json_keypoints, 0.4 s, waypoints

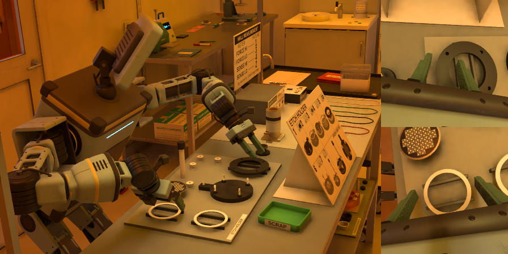R 434 -190 51, -1 62 -79, 100 1 0, 110. L 576 261 55, 68 -16 -71, -23 -97 0, 48. Base. Camera 1175 -1488 832, -42 84 -34, 90 43 -5
{"right": {"points": [434.9, -263.7, 145.5, 368.7, -190.5, 51.3, 498.7, -188.9, 50.9]}, "left": {"points": [493.9, 279.8, 140.7, 568.2, 227.7, 55.2, 583.9, 293.6, 55.5]}, "base": [0.0, 0.0, 0.000]}

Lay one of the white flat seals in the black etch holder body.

{"right": {"points": [435.1, -262.9, 131.3, 369.1, -189.6, 37.0, 499.1, -188.0, 36.7]}, "left": {"points": [494.6, 279.6, 124.2, 569.0, 227.6, 38.8, 584.6, 293.5, 39.0]}, "base": [-0.2, -0.2, 0.000]}
